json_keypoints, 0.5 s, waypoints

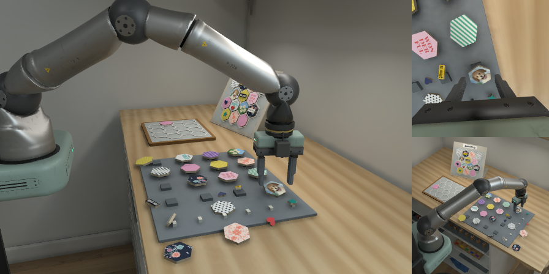R 644 -272 866, 0 0 -100, 97 -23 0, 62. Camera 264 -940 1230, 27 91 -32, 96 -29 0
{"arm": {"points": [643.4, -272.6, 986.0, 603.8, -263.1, 865.9, 683.9, -281.7, 866.2]}}

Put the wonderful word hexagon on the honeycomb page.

{"arm": {"points": [620.9, -244.7, 1011.0, 582.0, -231.0, 891.0, 659.7, -258.2, 891.0]}}
